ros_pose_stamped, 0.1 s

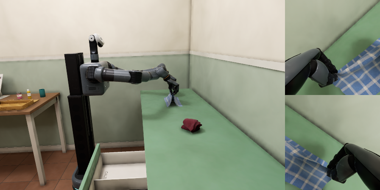R 691 42 915, -1 1 -100, 100 -9 -2, 0, tips 16 31 123, 23 46 123, 6 47 124, -14 42 57. L 711 278 914, 0 0 -100, -100 8 0, 0, tips 16 -33 123, 23 -47 124, 6 -45 123, -14 -43 56. Base. Camera 439 -1533 1338, -1 97 -26, 100 0 -4
right_pose: {position: {x: 0.6912, y: 0.0424, z: 0.9155}, orientation: {x: -0.737, y: -0.675, z: 0.002, w: 0.009}}
right_gripper: {position: 0.0000}
right_thumb: {thumb_x: 0.0165, thumb_y: 0.0307, thumb_z: 0.1232}
right_index: {index_x: 0.0234, index_y: 0.0458, index_z: 0.1233}
right_middle: {middle_x: 0.0056, middle_y: 0.0465, middle_z: 0.1239}
right_ring: {ring_x: -0.0135, ring_y: 0.0424, ring_z: 0.0565}
left_pose: {position: {x: 0.7110, y: 0.2776, z: 0.9139}, orientation: {x: -0.680, y: 0.733, z: 0.002, w: 0.000}}
left_gripper: {position: 0.0000}
left_thumb: {thumb_x: 0.0161, thumb_y: -0.0331, thumb_z: 0.1231}
left_index: {index_x: 0.0235, index_y: -0.0468, index_z: 0.1237}
left_middle: {middle_x: 0.0056, middle_y: -0.0446, middle_z: 0.1234}
left_ring: {ring_x: -0.0136, ring_y: -0.0428, ring_z: 0.0563}
base: {forward: 0.0000, left: 0.0000, turn_left: 0.000}

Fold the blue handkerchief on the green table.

right_pose: {position: {x: 0.7017, y: 0.0412, z: 0.9486}, orientation: {x: -0.731, y: -0.682, z: -0.017, w: -0.012}}
right_thumb: {thumb_x: 0.0190, thumb_y: 0.0523, thumb_z: 0.1159}
right_index: {index_x: 0.0224, index_y: 0.0366, index_z: 0.1196}
right_middle: {middle_x: 0.0056, middle_y: 0.0380, middle_z: 0.1189}
right_ring: {ring_x: -0.0133, ring_y: 0.0416, ring_z: 0.0570}
left_pose: {position: {x: 0.7158, y: 0.2749, z: 0.9470}, orientation: {x: -0.685, y: 0.729, z: -0.015, w: 0.020}}
left_thumb: {thumb_x: 0.0190, thumb_y: -0.0533, thumb_z: 0.1160}
left_index: {index_x: 0.0225, index_y: -0.0375, index_z: 0.1197}
left_middle: {middle_x: 0.0056, middle_y: -0.0382, middle_z: 0.1192}
left_ring: {ring_x: -0.0134, ring_y: -0.0424, ring_z: 0.0568}
